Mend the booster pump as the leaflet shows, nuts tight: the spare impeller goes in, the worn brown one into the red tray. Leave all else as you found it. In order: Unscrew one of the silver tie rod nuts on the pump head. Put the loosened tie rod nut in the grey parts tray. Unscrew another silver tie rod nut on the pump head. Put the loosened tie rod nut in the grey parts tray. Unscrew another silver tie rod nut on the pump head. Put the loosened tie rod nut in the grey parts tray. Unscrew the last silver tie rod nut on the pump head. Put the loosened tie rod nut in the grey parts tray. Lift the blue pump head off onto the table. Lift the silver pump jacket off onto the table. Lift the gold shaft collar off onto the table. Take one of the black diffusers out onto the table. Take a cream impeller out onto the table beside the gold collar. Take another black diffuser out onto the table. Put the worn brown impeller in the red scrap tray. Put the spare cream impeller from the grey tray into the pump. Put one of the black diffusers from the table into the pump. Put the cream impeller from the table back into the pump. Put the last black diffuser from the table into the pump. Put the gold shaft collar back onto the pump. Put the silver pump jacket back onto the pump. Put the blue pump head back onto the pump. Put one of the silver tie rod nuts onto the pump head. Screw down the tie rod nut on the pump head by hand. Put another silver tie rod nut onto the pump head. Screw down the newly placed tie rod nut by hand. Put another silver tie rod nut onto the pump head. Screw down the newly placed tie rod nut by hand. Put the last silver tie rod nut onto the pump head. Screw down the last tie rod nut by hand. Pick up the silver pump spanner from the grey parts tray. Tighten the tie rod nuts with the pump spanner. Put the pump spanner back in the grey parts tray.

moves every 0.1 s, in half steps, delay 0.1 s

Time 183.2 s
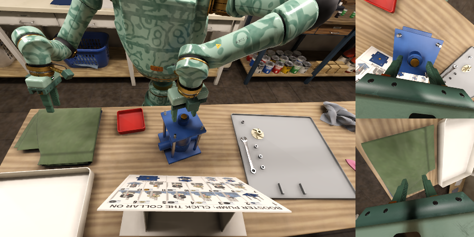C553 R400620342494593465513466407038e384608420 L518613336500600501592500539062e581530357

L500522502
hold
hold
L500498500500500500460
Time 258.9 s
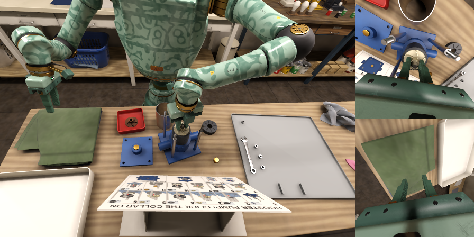C553 R399620342494593465513466407038e384608420 L517627336500600500593500538021e583549356

L500504502500500500517
hold
hold
hold
L500496500
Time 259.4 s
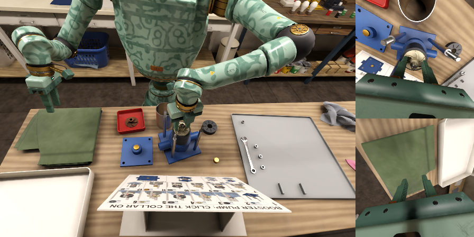C553 R400620342494593465513466407038e384608420 L518627336500600500593500538038e583549356

L500466500
L502430502500500500540
L520412514500504500540
L543418529500508500539
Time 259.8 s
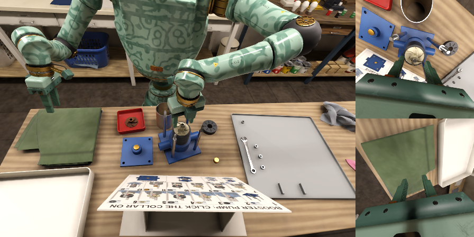C553 R399620342494593465513466407038e384608420 L519615337500600500593500537079e586542357

L569448545500514500500
L588482555502520500500
L597502562502522500500
L595512562502522500500
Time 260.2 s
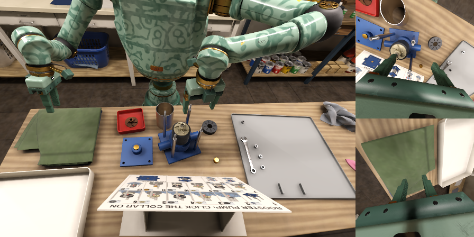C553 R400620342494593465513466407038e384609420 L536609347499600499597501525092e604540370

L583540555502518498500
L567570545502516498500
L548594531502512498500
L532604519
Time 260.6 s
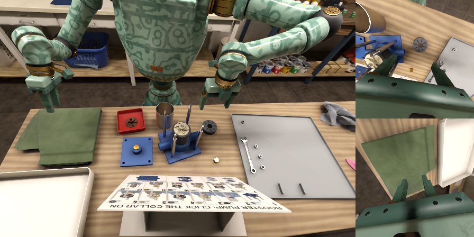C553 R400620342494593465513466407038e384608420 L550622356500600500599500513092e615549383

L517610512500502500500
L509606507498502500500
L502586504
L500562500
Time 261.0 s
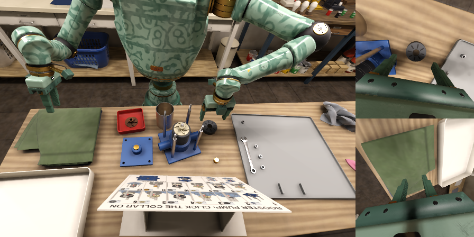C553 R400620342494593465513466407038e384608420 L553644358500600500599500512092e613558382

L500534500
hold
hold
hold
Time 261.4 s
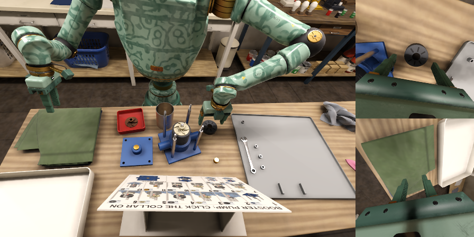C553 R400620342494593465513466407038e384608420 L553648358500600500599500512092e613560381

hold
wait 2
L502526504
L505550508
L505554508e489520491
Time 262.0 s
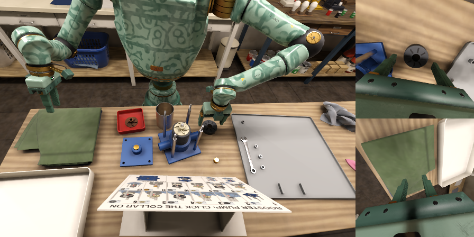C553 R399620342494593465513466407038e384608420 L553654358500600500599500512092e612562380

L502540504
L500522500
hold
hold
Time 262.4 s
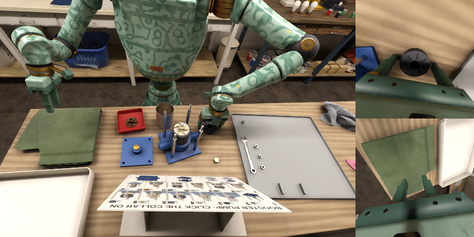C553 R399620342494593465513466407038e384608420 L553659359500600500599500512092e610564379

L500498502500500500460
L500498500500500500460
L500500500500500500460
L500500500500500500490
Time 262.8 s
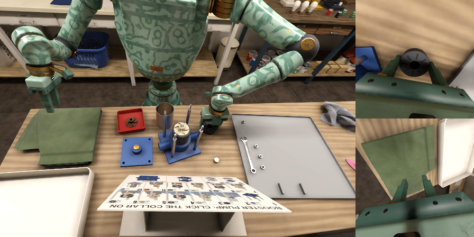C553 R399620342494593465513466407038e384608420 L553659359500600500599500512071e610564379

L500500502500500500490
L500500502500500500490
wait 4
L500464500
L500428500
L500402498
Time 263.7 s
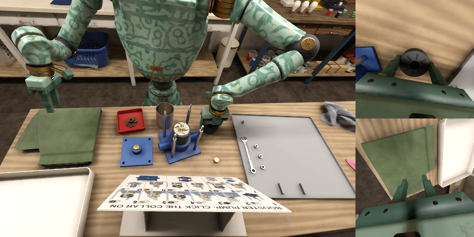C553 R400620342494593465513466407038e384608420 L553654359500600500599500512071e612561381

L500392498
L494388497502498500500
L487390493
L476392485500496500500
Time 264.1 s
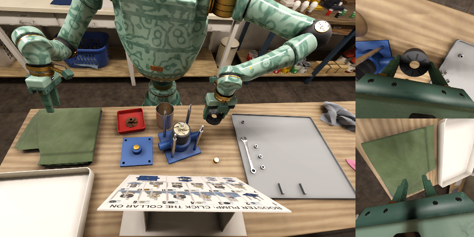C553 R400620342494593465513466407038e384608420 L553632358500600500599500513071e616552385

L465396476500492500500e481450472
L448408467502488500500
L433426457502486498500
L418454447500482498500
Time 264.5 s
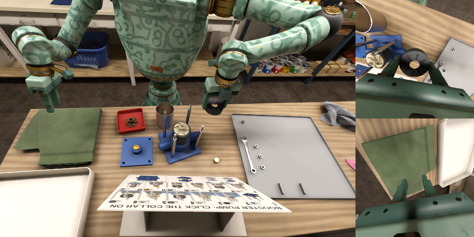C553 R400620342494593465513466407038e383609420 L544612353500600500598500519071e609542375

L411480441500480500500
L407496440498480502500
L409508444498482502500
L431538457498486502500
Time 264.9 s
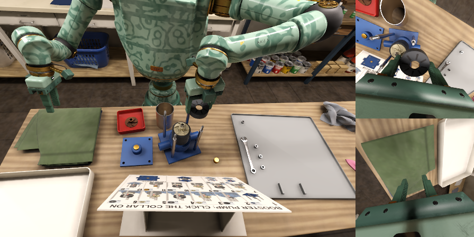C553 R400620342494593465513466407038e383609420 L526608341501600501594499533071e590538360

L459568472498490502500
L483570488
L496554496
L502528502498500500500
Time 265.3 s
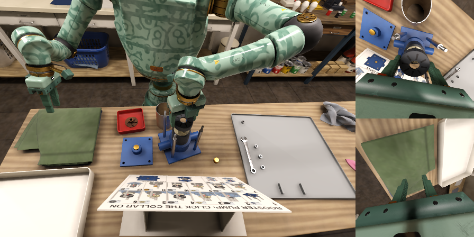C553 R400620342494593465513466407038e383609420 L517620336500600501592500538071e584546356

hold
hold
hold
L500500500
hold
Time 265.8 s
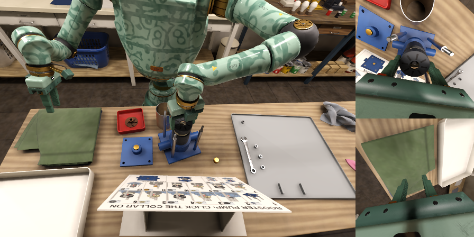C553 R399620342494593465513466407038e383609420 L518623336500600500592500538071e584547356

hold
hold
L500512502
L500526502
L500530502
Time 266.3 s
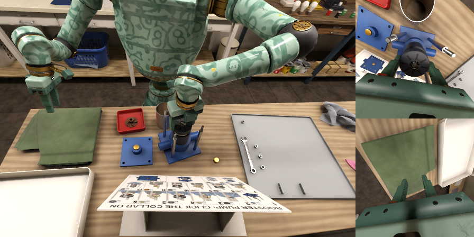C553 R399620342494593465513466407038e384609420 L518626336500600500592500538071e583548356

L502524502
L500512502
hold
hold
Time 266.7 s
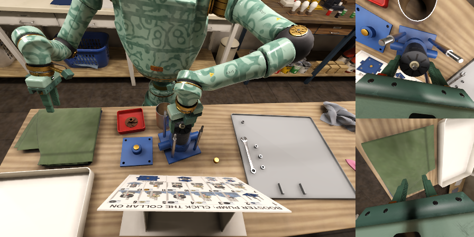C553 R400620342494593465513466407038e384609420 L518628336500600500592500538071e583550356

L500506502500500500521
hold
hold
hold
L500492500
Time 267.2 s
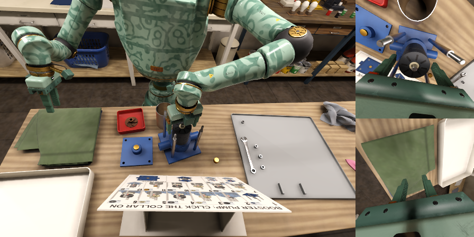C553 R399620342494593465513466407038e383609420 L518629336500600500592500538092e583550356

L500462500
L502428500
L511404495500502500500
L525400489500506500500
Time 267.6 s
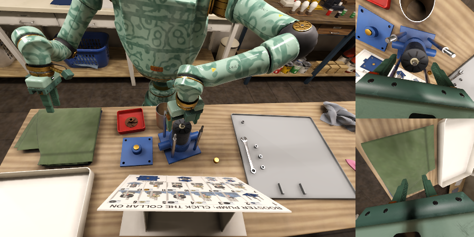C553 R399620342494593465513466407038e383609420 L518619336500600500592500538092e585543357

L554416476500512500500
L579436465502516500460
L594448460502518500460
L596450457500518500466
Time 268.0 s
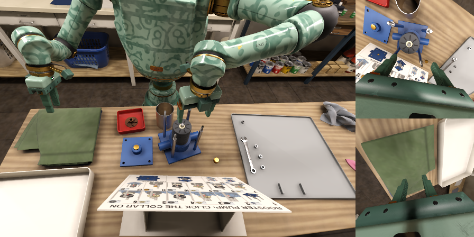C553 R399620342494593465513466407038e384609420 L530603330499600500596501530059e596537364

L596454457500518498500
L594460460500518498500
L585488465500516498500
L571522470500514498500
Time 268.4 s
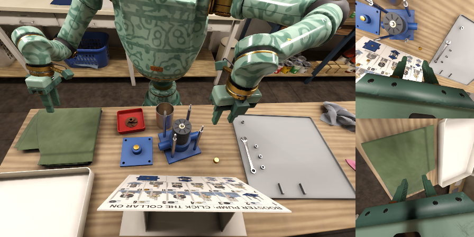C553 R399620342494593465513466407038e384609420 L550594321499600499599501517041e604537371

L542566481
L515596494
L502612500500500500500
L498614502
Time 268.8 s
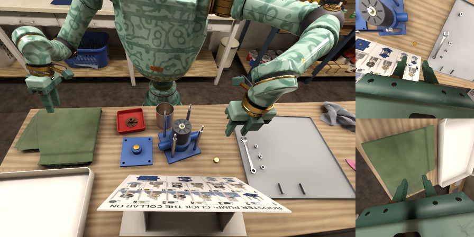C553 R400620342494593465513466407038e383609420 L557609318500600500599500512041e605546371

L498614502
L498614502
L498610502
L500602502
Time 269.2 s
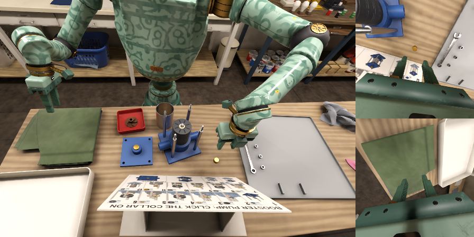C553 R400620342494593465513466407038e383609420 L557633318500600501599500512041e602557369

L498580502498500500500
L498556500
L498528500
hold
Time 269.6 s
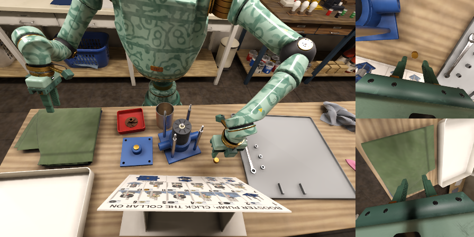C553 R400620342494593465513466407038e383609420 L557648318500600500599500512041e600563368

L500500502
hold
hold
hold
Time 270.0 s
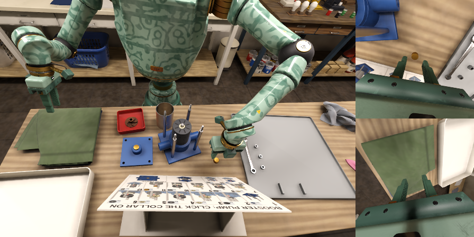C553 R399620342494593465513466407038e383609420 L557649318500600500599500512041e600563368

hold
L502526500
L502552500
L502556500
L500542500
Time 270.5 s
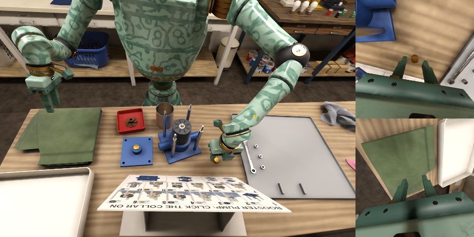C553 R400620342494593465513466407038e384609420 L558657318500600500599500512041e598568367

L500522500e491506495
hold
hold
L500498502500500500460
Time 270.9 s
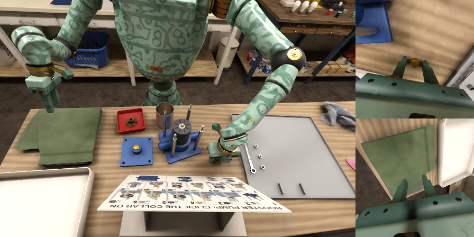C553 R399620342494593465513466407038e383609420 L558660318500600500599500512041e596569367

hold
hold
hold
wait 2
L500466500
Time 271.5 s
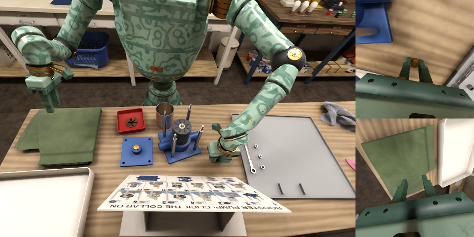C553 R400620342494593465513466407038e383609420 L558660318500600500599500512021e597568367

L500430500
L498402500
L500392500
L500386500
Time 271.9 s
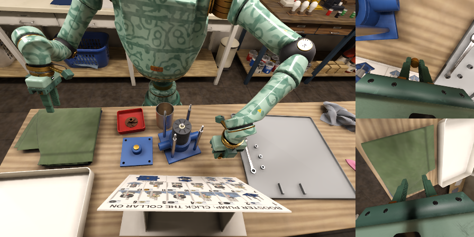C553 R399620342494593465513466407038e383609420 L558642318500600499599500512021e602560369

L498386500
L496386502
L490390505502498500500
L462408518502492500500e496448496
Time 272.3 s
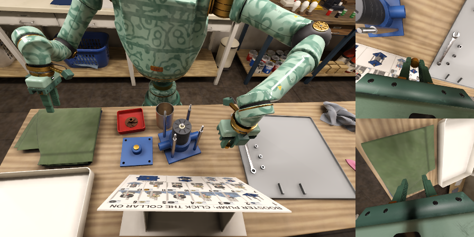C553 R400620342494593465513466407038e383609420 L557618318500600499599500512021e605549371

L433432531500486500500
L410460540500484500500
L398482545502482500500
L396492546502480500500
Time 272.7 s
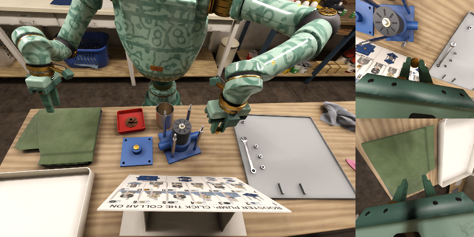C553 R399620342494593465513466407038e384608420 L540609326500600499597500524021e599542366

L398498545500480500500
L406516542500482500500
L420532537500484502500
L450544524500490502500
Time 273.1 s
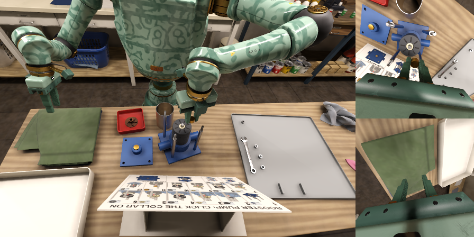C553 R399620342494593465513466407038e384608420 L520612335501600500593499537021e586541358

L481544510
L498528504
L500510502
hold
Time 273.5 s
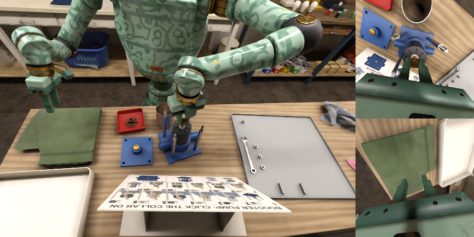C553 R400620342494593465513466407038e384608420 L518618336500600500592500538021e584544356

L500498500
hold
hold
hold
L500510500
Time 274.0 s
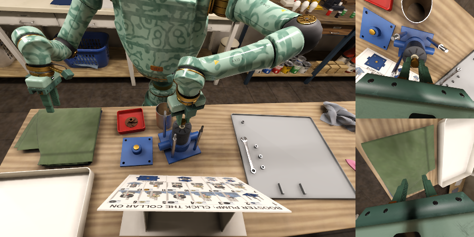C553 R400620342494593465513466407038e384608420 L518618336500600500592500538021e584544356

L500520500
L500522502
L500520502
L500520502
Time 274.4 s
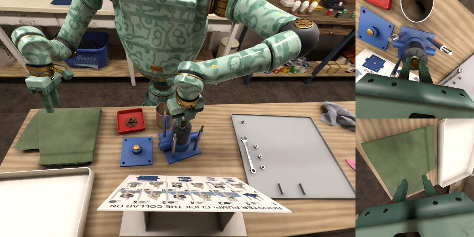C553 R400620342494593465513466407038e384608420 L518623336500600500592500538021e584547356

L500518500
hold
L500512502
hold
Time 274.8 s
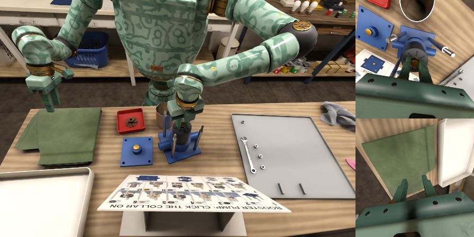C553 R400620343494593465513466407038e384608420 L518623336500600499592500538021e584547356

hold
L500508502
L500504502
L500500502
L500496502
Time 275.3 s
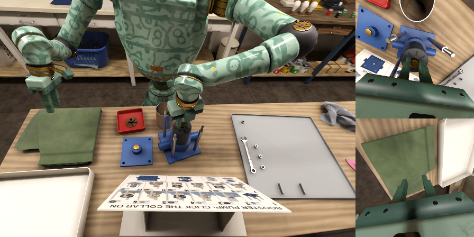C553 R399620342494593465513466407038e384609420 L518623336500600499592500538021e584547356

hold
hold
L500494500502500500519
hold
L500498500500500500500
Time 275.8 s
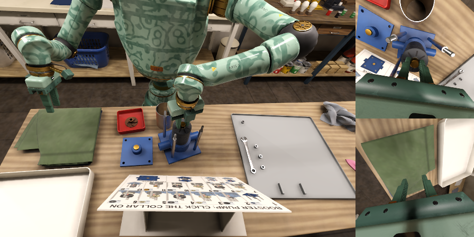C553 R399620342494593465513466407038e384608420 L518623336500600500592500538040e584547356

hold
L500480502
L500446502
L488430519500494500540
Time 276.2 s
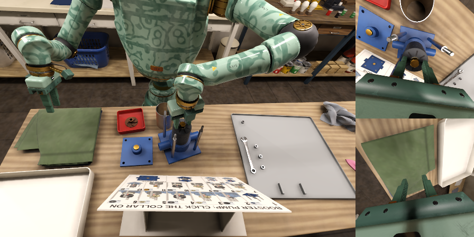C553 R400620342494593465513466407038e384608420 L518620336500600500592500538040e584544356

L467438550500488500540
L452460574500482500540
L441482587502478500527
L442502591502476500500
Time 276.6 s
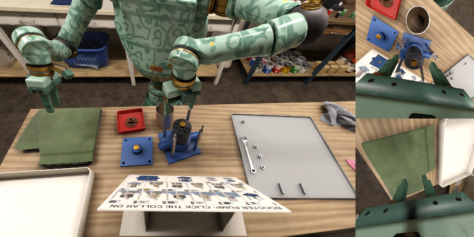C553 R399620342494593465513466407038e384608420 L510609347500600499588501547097e578535355

L443518589500476500500
L455546569500482500500
L476576539
L494588515e482568486
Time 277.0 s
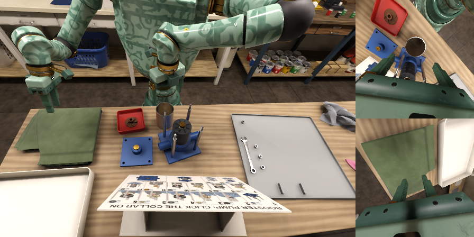C553 R399620343494593465513466407038e384608420 L500616363500600499580500559100e566537351

L500574504e493564493
L500548500
L500520500
hold
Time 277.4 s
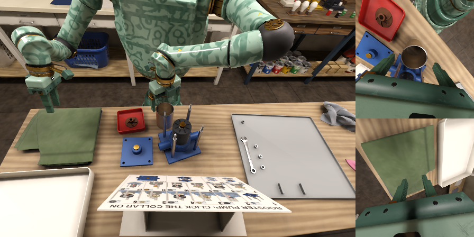C553 R400620342494593465513466407038e384608420 L499629363500600500580500559100e565547350

L502498500500498500500
L500498500
L500500500500500500500
L500500502
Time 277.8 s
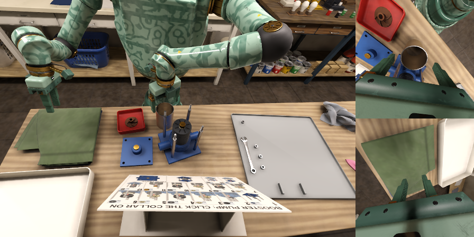C553 R399620342494593465513466407038e384608420 L500629363500600500580500560100e565546350

hold
hold
hold
L500526498
L500550498
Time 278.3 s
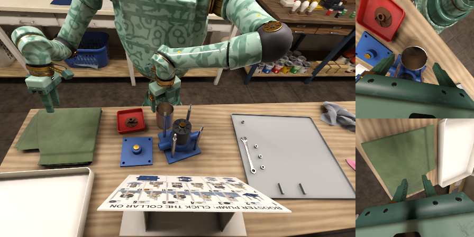C553 R399620342494593465513466407038e384608420 L500631363500600500580500560100e565548350

L502554500
L500540500
L500522500
hold
